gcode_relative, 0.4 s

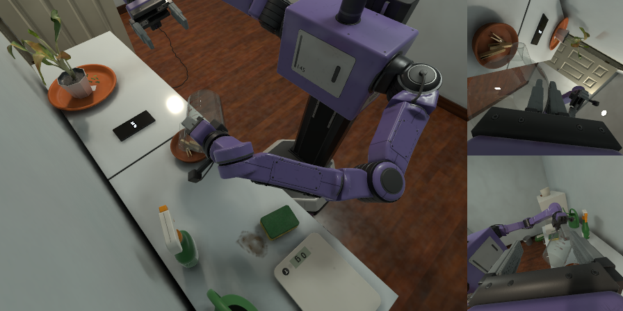R 481 -255 1204, 9 98 -15, 98 -11 -14, 94. L 566 -77 1063, -6 -93 -35, 31 -35 88, 13. Camera 740 315 1562, -33 -42 -85, -75 66 -3

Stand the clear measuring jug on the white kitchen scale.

T2 G91 G1 X-1.2 Y80.0 Z9.9 A13.6 B-8.8 C-0.3 S0.0
